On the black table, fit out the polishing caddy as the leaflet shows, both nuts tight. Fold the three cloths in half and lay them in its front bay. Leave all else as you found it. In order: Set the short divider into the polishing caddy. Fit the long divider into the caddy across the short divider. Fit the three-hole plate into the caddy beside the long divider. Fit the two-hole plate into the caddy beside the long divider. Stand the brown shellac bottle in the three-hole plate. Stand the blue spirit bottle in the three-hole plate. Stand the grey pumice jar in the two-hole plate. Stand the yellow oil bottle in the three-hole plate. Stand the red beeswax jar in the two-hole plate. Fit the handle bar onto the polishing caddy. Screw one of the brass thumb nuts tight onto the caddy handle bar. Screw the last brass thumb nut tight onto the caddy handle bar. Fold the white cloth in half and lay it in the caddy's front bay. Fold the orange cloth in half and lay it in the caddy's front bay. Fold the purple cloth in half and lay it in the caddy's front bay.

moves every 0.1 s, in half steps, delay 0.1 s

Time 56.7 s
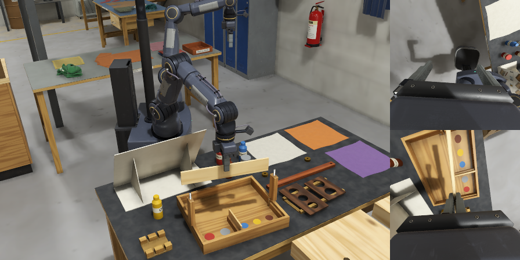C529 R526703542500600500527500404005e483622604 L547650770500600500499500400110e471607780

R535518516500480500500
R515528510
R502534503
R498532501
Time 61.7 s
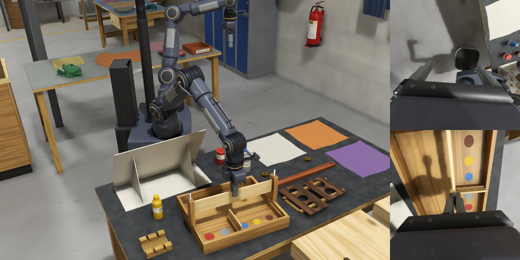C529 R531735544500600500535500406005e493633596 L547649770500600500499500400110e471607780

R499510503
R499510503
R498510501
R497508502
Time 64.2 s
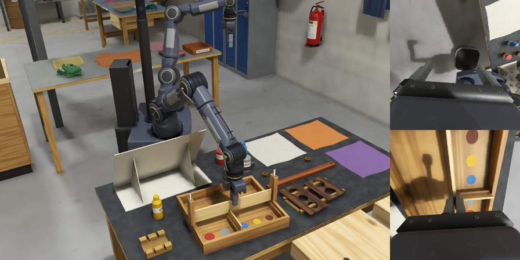C529 R531746544500600500535500406005e496638593 L547649770500600500499500400110e471607780

R498504501
R498506501
R498508501
R498506501
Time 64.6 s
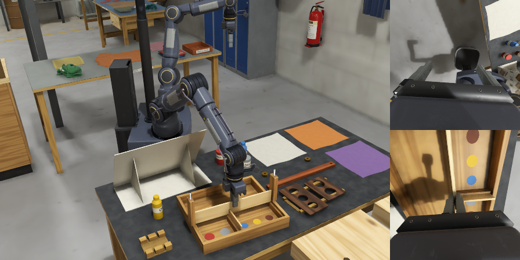C529 R531748544500600500535500406005e496639593 L547649770500600500499500400110e471607780

R499506503
R498508501
R498510501
R498508501
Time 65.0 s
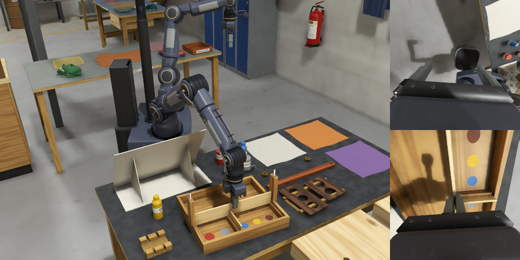C529 R531750544500600500535500406005e496640592 L547650770500600500499500400110e471607780

R498508501
R498508501
R498510501
R498510501
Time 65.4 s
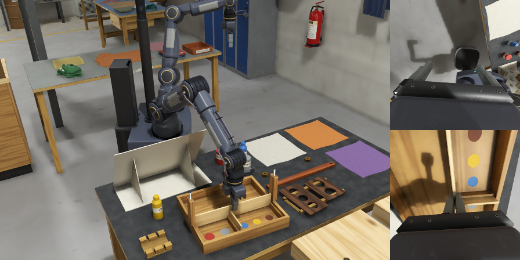C529 R531753544500600500535500406005e497642592 L547649770500600500499500400110e471607780

R498508501
R498506501
R498506501
R498506501
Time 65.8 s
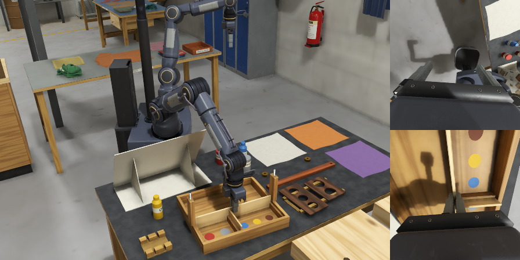C529 R531755544500600500535500406005e498643591 L547650770500600500499500400110e471607780

R498504501
R498504501
R498506501
R498498501
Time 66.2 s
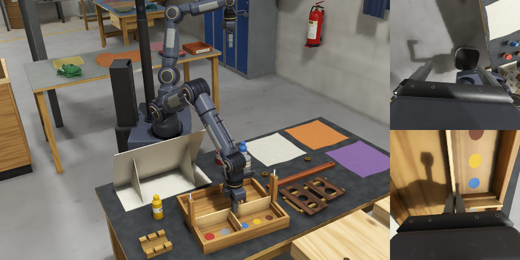C529 R531755544500600500535500406005e498644591 L547649770500600500499500400110e471607780

hold
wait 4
R498498501500500500521
hold
hold
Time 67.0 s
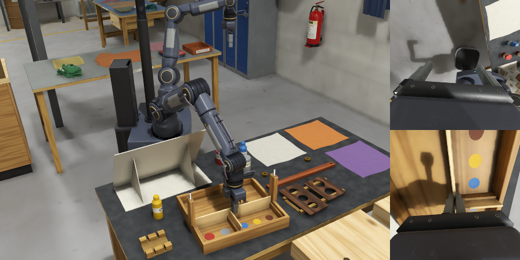C529 R531755544500600500535500406005e498644591 L547650770500600500499500400110e471607780

hold
hold
hold
hold
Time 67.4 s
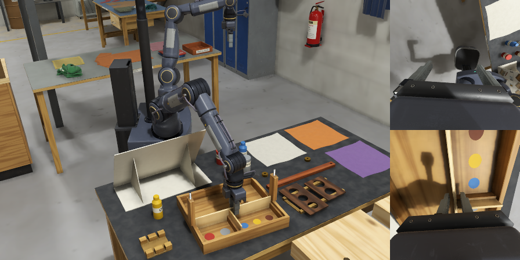C529 R531755544500600500535500406026e498644591 L547649770500600500499500400110e471607780

R498496501
R498492501
R498482501
R498474504500500500534
R498462504
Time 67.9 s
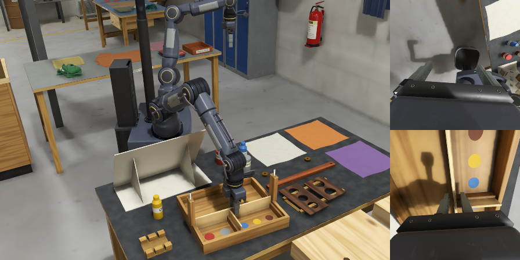C529 R531753543500600500535500406026e497642592 L547649770500600500499500400110e471607780

R499452503
R498434501
R498418501
R498408501
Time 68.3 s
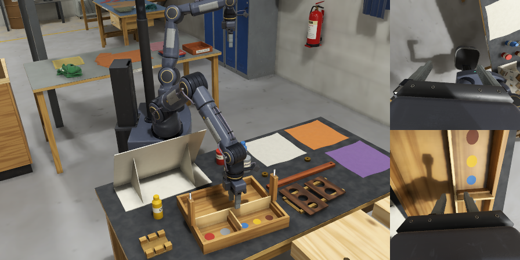C529 R531744544500600500535500406050e495637594 L547650770500600500499500400110e471607780

R499402503
R498408504
R497414502
R498426501
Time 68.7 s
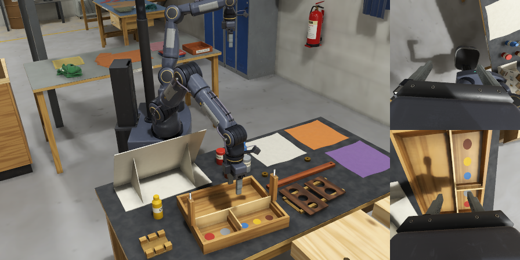C529 R531725544500600500535500406060e490629599 L547650770500600500499500400110e471607780

R498442501
R498458501
R498472501
R498486501
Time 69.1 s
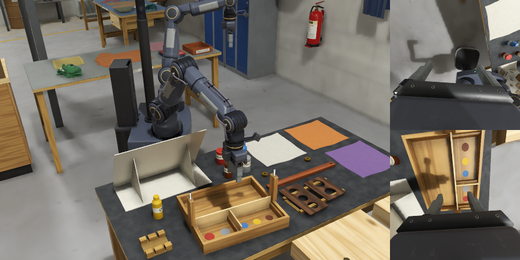C529 R531712544500600500535500406060e487625602 L547650770500600500499500400110e471607780

hold
hold
hold
B503500506
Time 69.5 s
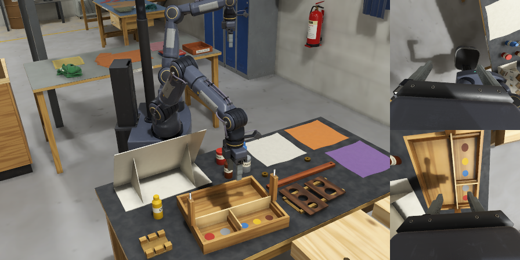C529 R531711544500600500535500406060e487625602 L547650770500600500499500400110e471607780

B509499518
B518499534
B526499550
B532499562
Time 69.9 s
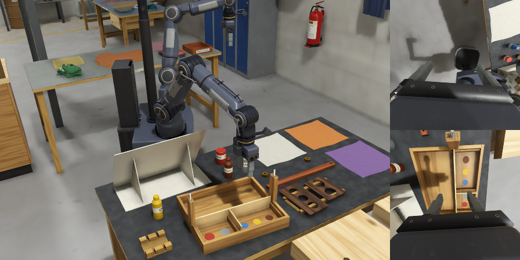C529 R551711551500600501543500410060e502625606 L547649778500600500508500400110e471607782

R500498504 B535498570
B537498572
B535499569
B532499562
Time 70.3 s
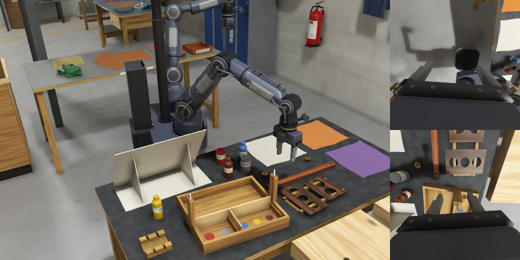C529 R595711576500600501561501421060e535625620 L546650797500600500528500404110e469607786

B527499554
B519499538
B511499522
hold
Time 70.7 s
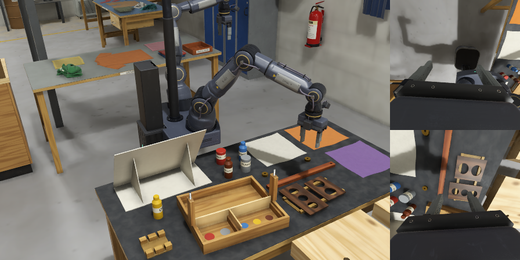C529 R618711595500600500570500429060e553624631 L542650809500600500539500408110e467607787

hold
hold
hold
hold
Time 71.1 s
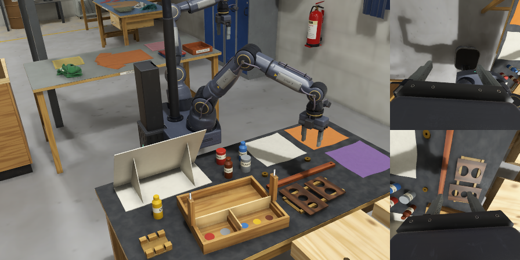C529 R618711595500600500570500429060e554624631 L541649808500600500539500408110e468607787

R496502498500502500536
R492508491 L496498500
R489518481500506500500
R488526472500508500500
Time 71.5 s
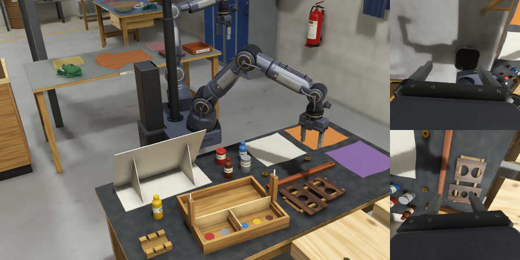C529 R617713593500600501568501427081e554625630 L541649808500600500539500408110e468607787

R485538463500512500500
R481548456499514498500
R477556446499516498500
R475560443500518500500
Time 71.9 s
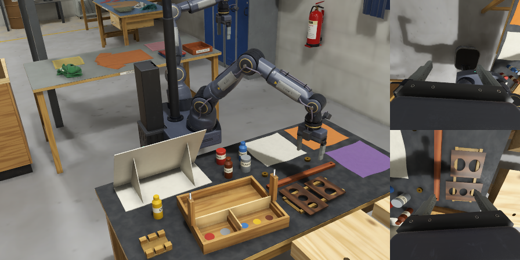C529 R614723584500600500561500421096e557630626 L541649808500600500539500408110e468607787

R477562446500518500500
R478562450498518501500
R481560460497512499500
R485560467499506498500
